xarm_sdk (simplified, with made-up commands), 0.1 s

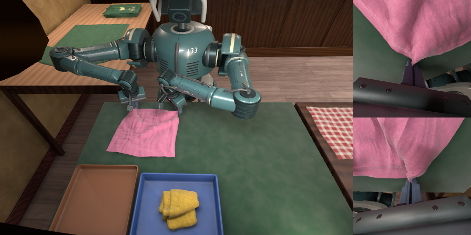R 238 -195 815, -27 -15 -95, 50 -87 0, 2. L 226 23 814, -18 16 -97, -67 -74 0, 2. Base. Camera 854 177 1448, -66 -18 -73, -22 97 -3
right.set_servo_cartesian([238.0, -194.7, 815.5, -179.9, 18.0, 29.8])
right.set_gripper_position(17)
left.set_servo_cartesian([226.0, 22.5, 814.0, 179.8, 13.8, -42.0])
left.set_gripper_position(16)
base.move(0.0, 0.0, 0.0)

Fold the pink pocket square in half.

right.set_servo_cartesian([242.3, -195.5, 836.4, -179.0, 18.7, 30.6])
right.set_gripper_position(42)
left.set_servo_cartesian([228.3, 21.7, 836.0, 179.1, 14.5, -41.6])
left.set_gripper_position(0)
base.move(0.0, 0.1, 0.0)
